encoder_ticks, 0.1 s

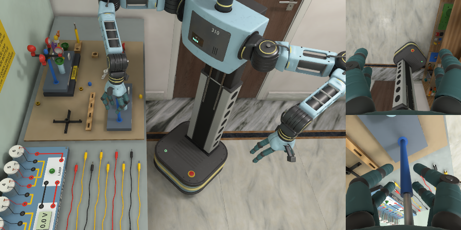R joints 95 44 -111 106 -101 61 137, 494 -145 155, 21 10 -97, -32 95 3, 31, tips 18 -24 131, 19 24 131, -19 23 131, -19 -23 131. L joints 75 124 -80 130 -85 83 -33, 251 470 239, 0 0 -100, 77 -64 0, 112, tips 19 66 131, 19 -66 131, -19 -66 131, -19 66 131. Torso joints 820. Base. Camera 941 525 1139, -48 -38 -79, -70 71 8
3123,2551,784,3257,897,2745,3607,31,18,-24,131,19,24,131,-19,23,131,-19,-23,131,2901,3456,1137,3532,1079,2987,1673,112,19,66,131,19,-66,131,-19,-66,131,-19,66,131,820,0,0,2048

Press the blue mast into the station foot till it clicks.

3147,2560,799,3271,920,2772,3601,31,18,-24,131,19,23,131,-19,23,131,-19,-23,131,2901,3457,1137,3533,1079,2987,1673,112,19,66,131,19,-66,131,-19,-66,131,-19,66,131,820,0,0,2048
